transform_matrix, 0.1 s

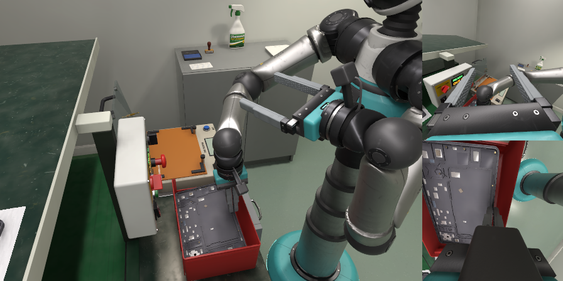R 368 38 97, -10 2 -99, -100 0 10, 3. L 346 104 489, 45 -89 -7, -85 -45 27, 80. Camera 540 563 745, -16 -78 -60, -98 21 0
right matrix: -0.001 -0.995 -0.100 0.368 -1.000 -0.001 0.015 0.038 -0.015 0.100 -0.995 0.097; gripper: 0.003
left matrix: 0.269 -0.851 0.450 0.346 0.061 -0.451 -0.890 0.104 0.961 0.267 -0.070 0.489; gripper: 0.080

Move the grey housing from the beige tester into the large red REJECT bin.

right matrix: 0.000 -0.997 -0.074 0.368 -1.000 -0.001 0.011 0.038 -0.011 0.074 -0.997 0.068; gripper: 0.000
left matrix: 0.269 -0.851 0.450 0.346 0.061 -0.452 -0.890 0.105 0.961 0.267 -0.070 0.488
